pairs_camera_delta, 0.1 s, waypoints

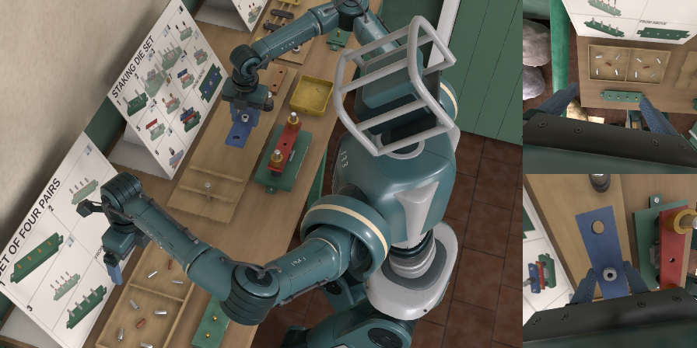R -43 -146 2069, -2 63 77, 95 25 -19, 48. L -257 165 1572, -2 63 77, 46 -68 57, 110. Base. Camera 1608, 2 -63 -77

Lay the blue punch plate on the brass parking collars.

R: position x=+68 y=-2 z=-57 rotation rx=-0.1 ry=+0.0 rz=+0.6 grip=-10 | L: position x=+1 y=+1 z=+0 | base forward=+0 left=+0 turn_left=+0.0
